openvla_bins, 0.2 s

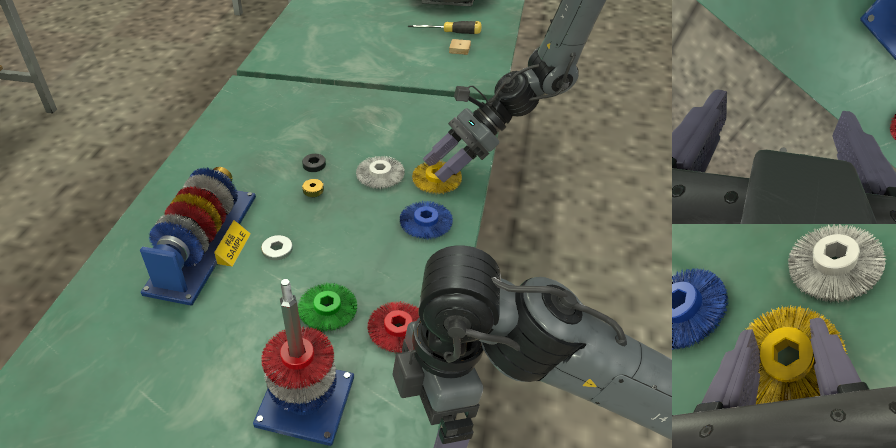R 205 -116 1322, -71 66 23, -34 -61 71, 44. L 102 221 731, -6 76 65, -23 -64 73, 94. Base. Camera 850, -6 -74 -67

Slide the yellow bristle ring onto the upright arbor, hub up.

126 117 114 128 128 128 94 128 128 128 128 128 128 255 128 128 128
